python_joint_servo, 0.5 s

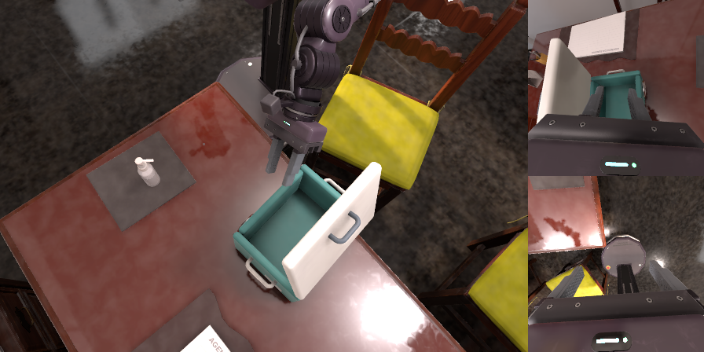R joints 151 0 -105 86 -84 62 170, 372 57 369, 0 0 -100, 0 -100 0, 110. L joints 19 128 -14 97 -55 13 -84, 481 607 359, 59 34 -74, 4 -92 -39, 40. Torso joints 631. Camera 685 770 997, -26 -26 -93, -77 64 3
right.servo_j([2.635, 0.008, -1.826, 1.496, -1.464, 1.077, 2.973])
right.gripper.move(0.110)
left.servo_j([0.326, 2.242, -0.239, 1.689, -0.964, 0.220, -1.466])
left.gripper.move(0.040)
torso.move(0.631)

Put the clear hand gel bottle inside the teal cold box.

right.servo_j([2.634, 0.009, -1.826, 1.498, -1.463, 1.075, 2.973])
left.servo_j([0.713, 2.023, -0.671, 2.041, -0.565, 0.007, -1.472])
left.gripper.move(0.065)
